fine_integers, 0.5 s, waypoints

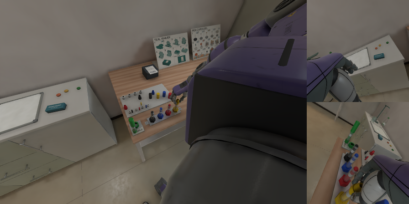R 287 -448 97, 0 0 -100, 61 80 0, 15, tips 14 31 124, 24 61 125, 5 61 125, -10 43 56. L 446 265 445, 0 0 -100, -100 0 0, 96, tips 15 12 123, 21 -106 124, 4 -106 125, -13 -107 122. Base. Head -45 50. Camera 104 -54 576, 45 -45 -77, -71 -71 0
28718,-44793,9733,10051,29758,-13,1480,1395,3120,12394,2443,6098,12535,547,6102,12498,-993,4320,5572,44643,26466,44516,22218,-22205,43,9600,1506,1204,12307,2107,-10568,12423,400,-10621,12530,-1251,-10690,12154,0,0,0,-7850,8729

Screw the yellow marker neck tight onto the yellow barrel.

28681,-44773,9750,18211,25587,-12,107,1913,6173,11103,2128,4551,11933,506,4660,11797,-990,4232,5565,44602,26473,44530,22212,-22204,-7,9600,1506,1204,12307,2107,-10568,12423,400,-10621,12530,-1251,-10690,12154,-7,-15,0,-7848,8729
